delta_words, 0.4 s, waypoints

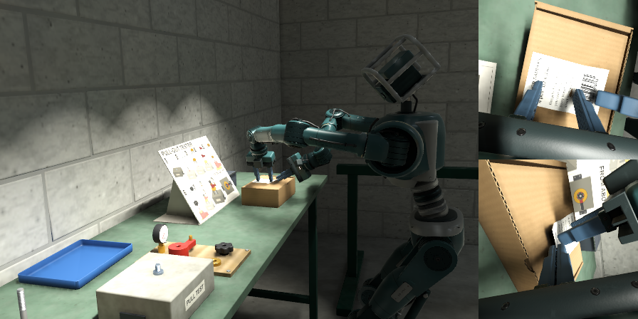R 154 415 1833, -79 50 35, -46 -87 20, 0. L 91 419 1852, 15 93 33, 92 -1 -39, 47. Base. Camera 509, -1 18 98, 100 4 0

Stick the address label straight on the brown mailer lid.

R left 2 up 1 tipaway 0 open 12 L down 7 tipaway 0 close 1 B500500500
